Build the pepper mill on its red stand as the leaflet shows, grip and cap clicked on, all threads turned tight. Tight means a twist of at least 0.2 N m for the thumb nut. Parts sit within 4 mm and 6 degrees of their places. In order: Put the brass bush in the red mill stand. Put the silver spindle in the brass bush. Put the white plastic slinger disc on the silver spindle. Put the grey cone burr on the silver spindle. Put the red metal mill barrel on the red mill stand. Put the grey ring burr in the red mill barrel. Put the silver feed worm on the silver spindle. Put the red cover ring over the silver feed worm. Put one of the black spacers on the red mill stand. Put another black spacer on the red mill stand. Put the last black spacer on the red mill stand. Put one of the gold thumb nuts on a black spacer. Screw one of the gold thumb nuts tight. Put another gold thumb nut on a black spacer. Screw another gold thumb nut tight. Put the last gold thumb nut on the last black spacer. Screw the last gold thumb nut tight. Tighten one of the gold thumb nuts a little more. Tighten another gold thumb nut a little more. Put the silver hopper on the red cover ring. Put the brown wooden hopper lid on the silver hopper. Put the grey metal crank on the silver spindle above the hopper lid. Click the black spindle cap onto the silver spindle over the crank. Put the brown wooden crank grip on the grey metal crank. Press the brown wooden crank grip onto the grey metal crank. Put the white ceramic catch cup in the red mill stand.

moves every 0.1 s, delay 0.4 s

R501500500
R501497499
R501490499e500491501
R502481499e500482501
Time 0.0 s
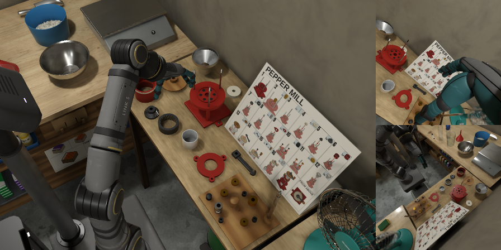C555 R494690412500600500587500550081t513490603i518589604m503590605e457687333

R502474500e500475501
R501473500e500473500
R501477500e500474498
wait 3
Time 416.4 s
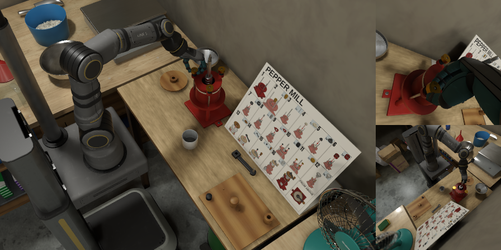C555 R509746483500600500600500496017t512524604i517555605m503553605e435676423

Rt500499500i499501500m500501500
Rt501498500i499502500m500502500
Rt501498500i500502500m500502500
Rt501495500i500506500m500507500
Rt501494500i500506500m500508500
Ri500504500m500506500
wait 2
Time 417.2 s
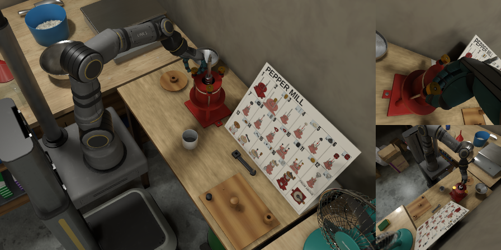C555 R509745483500600500600500496024t512521604i517558605m503556605e435676423

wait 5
R501498500
R501491500
R501484501500500499500
R501484509500500497500
R501491520499500494500
R502507534499500490500
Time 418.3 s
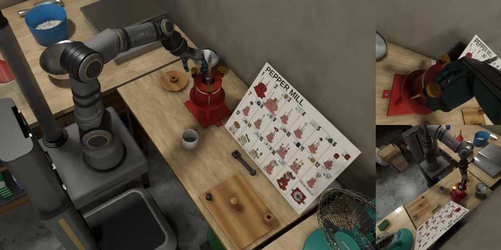C555 R509745483500600500600500495035t512515604i517563605m503563605e435676423

R502522544499500486500
R501533552499499482500
R499537557499499480500
R498537559500499479500
R497537560500499478500
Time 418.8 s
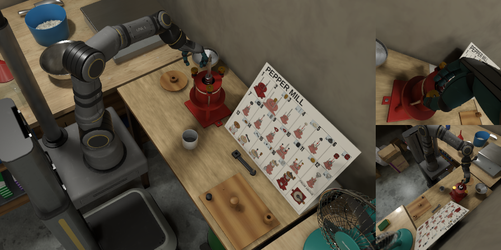C555 R509741488506600499600494495035t512515604i517563605m503563605e438677424

R496534559500499478500
R495532555500499479500
R495529547501500481500
R496526536501500485500
R498518522501500490500
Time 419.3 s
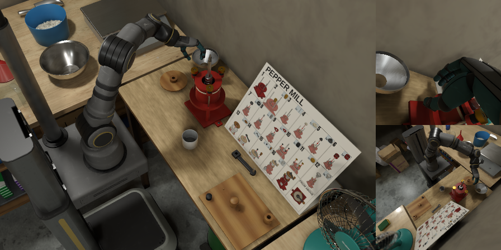C555 R510754508528596497596472496035t512515604i517563605m503563605e456685440

hold
R500503503
hold
hold
hold
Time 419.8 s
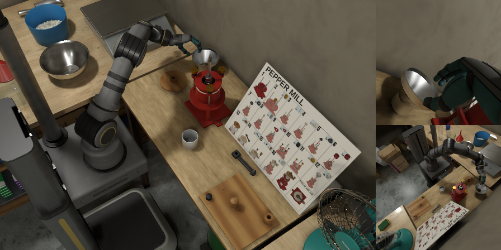C555 R508766529553585497585447496035t512515604i517563605m503563605e460701460

hold
hold
R501499498
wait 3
R500511499
R500523499
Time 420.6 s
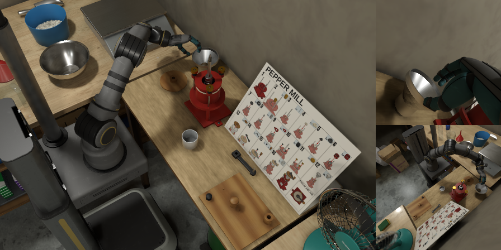C555 R508767530554584498584446496035t512515604i517563605m503563605e460702461

R500530499
R500528499
R500518499
hold
R501503499
hold
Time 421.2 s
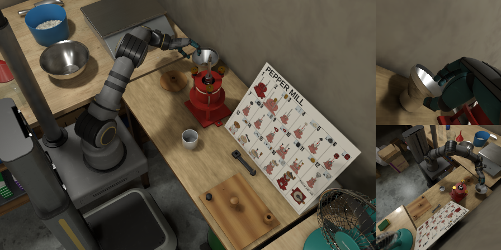C555 R508773529554584498584446496035t512515604i517563605m503563605e460705463

hold
hold
Rt500505500i500496500m500495500
hold
Rt500505500i500496500m500495500
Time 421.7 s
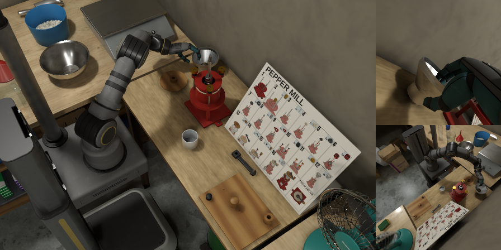C555 R508778529554584498584446496035t512515604i517563605m503563605e461707465

Rt500504500i500496500m500495500
Rt500504500i501496500m500495500
Rt500504500i501496500m500495500
Rt500504500i500496500m500494500
Rt500504500i500496500m500494500
Rt500504500i500495500m500494500
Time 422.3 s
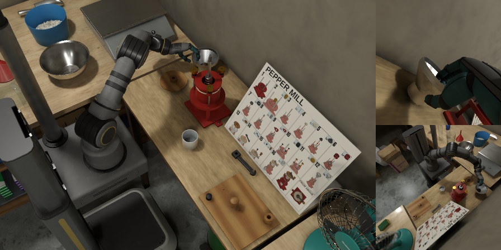C555 R508778529554584498584446496024t513521604i517558605m503557605e461707465

Rt500504500i500495500m500494500
Rt500504500i500495500m500494500
Rt500504500i500495500m500499499
Rt500504500i500495500
Rt500505500i500495500
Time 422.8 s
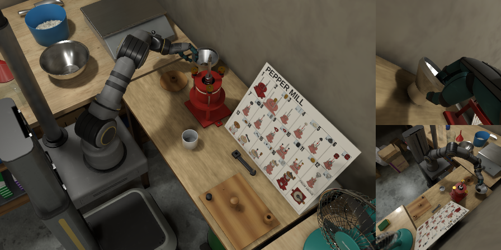C555 R508778529554584498584446496011t513526604i518552605m503549606e461707465

Rt500505500i500496500
Rt500503499i499497499m500498500
Rt501510496i499492496m501496498
Rt502518492i499487493m501494497
Rt503521490i499489494
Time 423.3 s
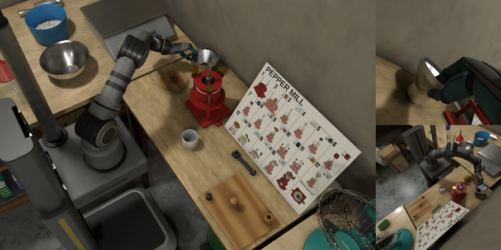C555 R508777529554584498584446496002t513532605i518545606m503547605e461707465

Rt503522490i498489494m500493497
R500494500t503521491i497487494
R501484499499501499500m500492497
R501471498499503498500t503520492
R501459496499506498500e496487492
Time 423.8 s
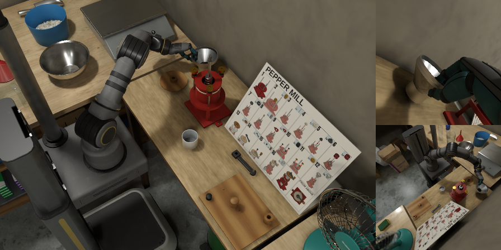C555 R508778529554584498584446496000t513533604i519543605m504545605e461707465

R502448491499508497500i494491496e495483489
R502438487499510497500e494480486
R503433482499511497500t505522490
R502430478499511497500i500488495
R503431474499511497500
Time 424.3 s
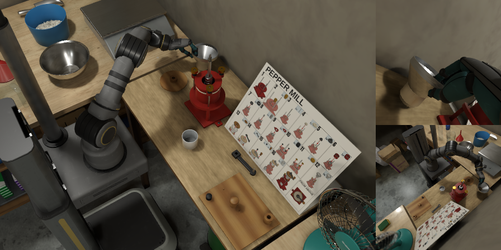C555 R508772529555583496583445495000t512532605i522540604m504546606e460704463

R503432470499511497500
R503433467499511498500
R503435464499511498500
R503436461499511498500
R503439458499511498500
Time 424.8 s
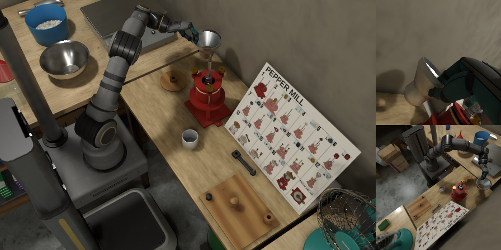C555 R509744522557581486579441483000t513533604i516543605m504544605e456695456

R502441455499511498500
R502444452499511498500
R502449451500511498500
R501457452500511499500
R501472458501510499500
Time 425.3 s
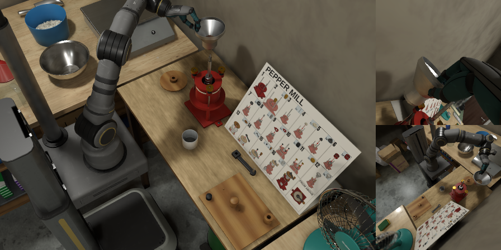C555 R510718507557579477574439472000t513533604i517543605m504544605e451686446

R501491469501508499500
R501503480501506499500
hold
hold
hold
